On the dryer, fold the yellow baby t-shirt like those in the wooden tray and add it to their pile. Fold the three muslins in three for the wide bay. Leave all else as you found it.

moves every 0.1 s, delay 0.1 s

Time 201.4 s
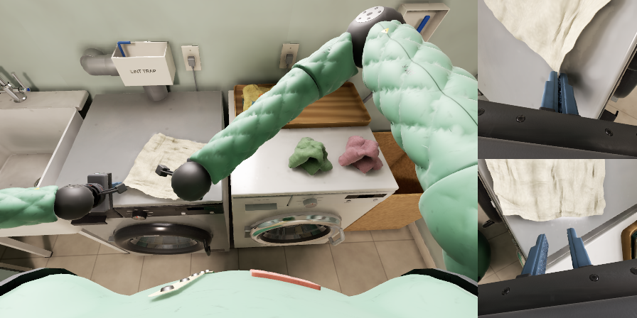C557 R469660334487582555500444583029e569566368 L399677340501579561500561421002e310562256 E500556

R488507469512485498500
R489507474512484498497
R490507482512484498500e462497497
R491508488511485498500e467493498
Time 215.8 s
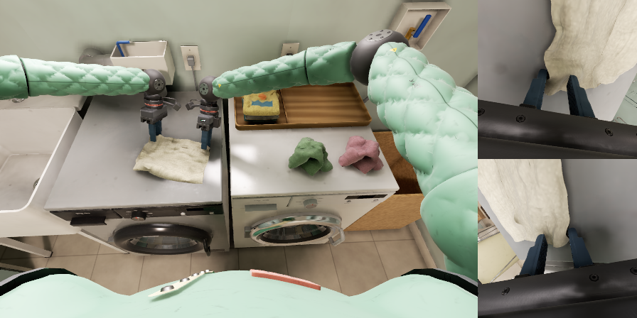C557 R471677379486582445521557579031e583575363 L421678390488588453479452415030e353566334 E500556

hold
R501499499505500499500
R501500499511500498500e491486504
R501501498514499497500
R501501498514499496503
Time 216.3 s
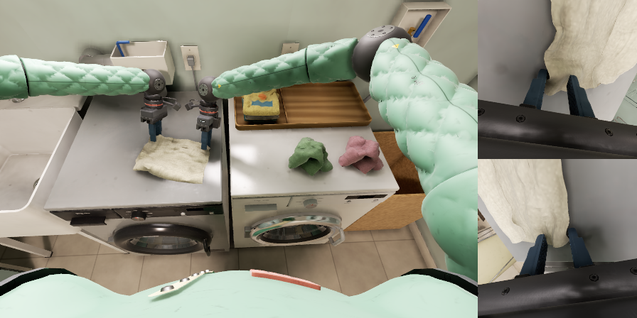C557 R471678379488587453522549585031e583568364 L421678390488588453479452415030e353566333 E500556

R500501498514500496500
R500500498514500497500
R500502498514500497500 L501499499
R501502499513500497500
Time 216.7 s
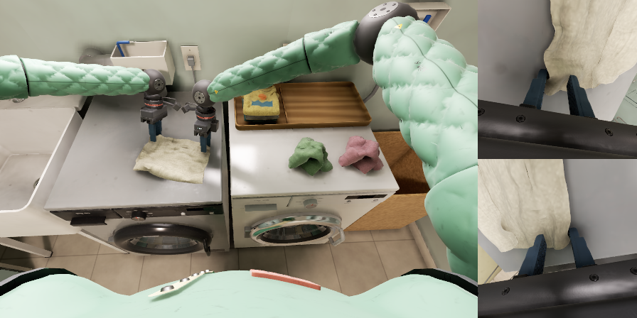C557 R471679379493595471523530593034e580559366 L421678390488588453479452415030e353566334 E500556

R501501499513500497500
R501502499514500496500
R501503499514500496500
R501503499513500497500
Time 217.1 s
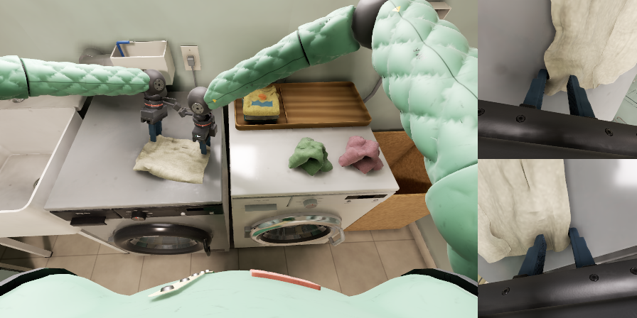C557 R471680379497599488524513596034e575553367 L421678390488588453479452415030e353566334 E500556

R501501499508500498500
R501500499503500499495 L501498499500500500497
L501499499
R502500499500500501495
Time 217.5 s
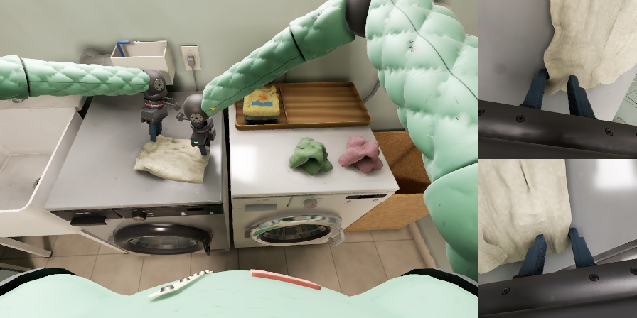C557 R471681379500600500525500597029e571548367 L421678390488588453479452415028e354566334 E500556

L501500500500500500494
R501500499500500500495 L502500501500500500490e509503507
L502500502
R501500499500500500495 L501499502501500501494
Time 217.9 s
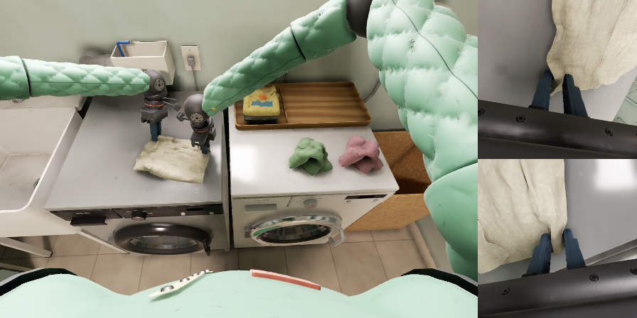C557 R471681379500600499525501597020e571549367 L422679390488587453478451415017e355566335 E500556

L501500501
L501499501500500500500
L501499501
hold
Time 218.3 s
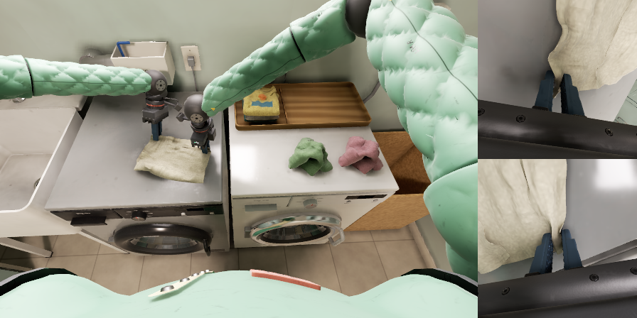C557 R471681379500600499525501597015e571549367 L422679391488588453479452415012e355566335 E500556

hold
R501500499500500500496
hold
hold
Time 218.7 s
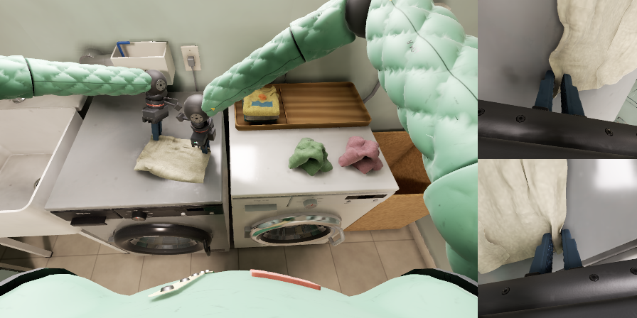C557 R471681379500600499525501597011e571549367 L422680392488588453479452415012e355566335 E500556

hold
R501500499500500500495 L501498499500500500494
L501499501
R501500499500500500495 L502500502500500500495
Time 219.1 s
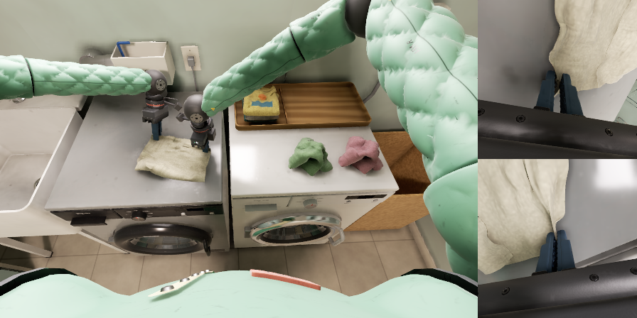C557 R471681379500600499525500597003e571549367 L422680392488588453479452415007e355566335 E500556

L502500502
hold
hold
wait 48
R501497499 L501495499505500499500
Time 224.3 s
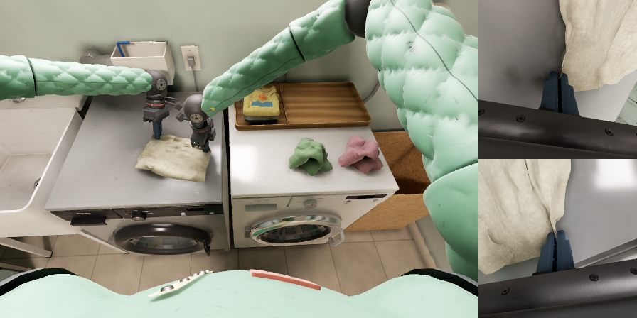C557 R471681379500600500524500597002e571549367 L422680393488587453479452415002e356567336 E500556

R501494499 L501492498509500498500
R501490497 L500489497511500498500
R500488496501500500500 L500488495511500498500
R500487495503500500500 L500487494511500497500
